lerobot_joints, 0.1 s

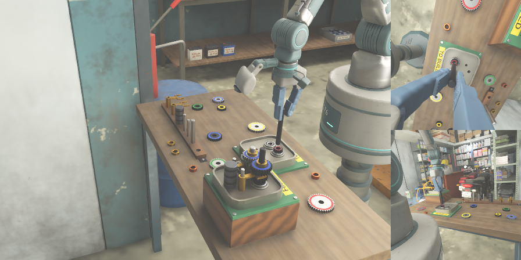R joints -30 24 114 0 40 107, 449 244 969, 1 0 -100, 97 23 1, 14. Torso joints 196. Base. Camera 846 1301 1567, -11 -85 -51, -99 13 0
{"j1.pos": -30.3, "j2.pos": 24.4, "j3.pos": 114.5, "j4.pos": -0.2, "j5.pos": 40.4, "j6.pos": 107.3, "grip.pos": 15, "t1.pos": 195.9, "forward.pos": 0.0, "left.pos": 0.0, "turn_left.pos": 0.0}

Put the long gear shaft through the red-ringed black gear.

{"j1.pos": -30.7, "j2.pos": 25.1, "j3.pos": 114.9, "j4.pos": 0.4, "j5.pos": 39.2, "j6.pos": 107.2, "grip.pos": 0, "t1.pos": 196.0, "forward.pos": 0.2, "left.pos": 0.1, "turn_left.pos": 0.0}
